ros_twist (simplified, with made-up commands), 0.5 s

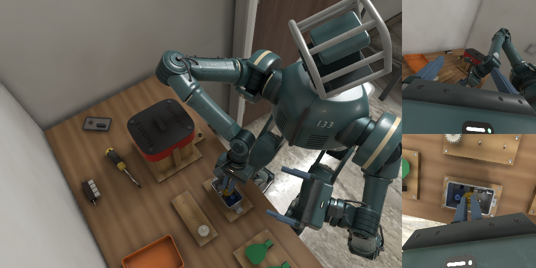R 381 -88 70, 35 4 -94, 10 -99 0, 10. L 384 68 294, 25 -97 -7, -95 -26 17, 110. Base. Camera 729 133 1090, -38 -35 -85, -63 77 -4

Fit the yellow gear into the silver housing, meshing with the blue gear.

right_twist: {linear: {x: 0.000, y: 0.001, z: -0.029}, angular: {x: 0.00, y: 0.00, z: 0.00}}
right_gripper: {position: 0.000}
left_twist: {linear: {x: 0.000, y: 0.000, z: 0.000}, angular: {x: 0.00, y: 0.00, z: 0.00}}
left_gripper: {position: 0.110}
cmd_vel: {linear: {x: 0.000, y: 0.000}, angular: {z: 0.000}}
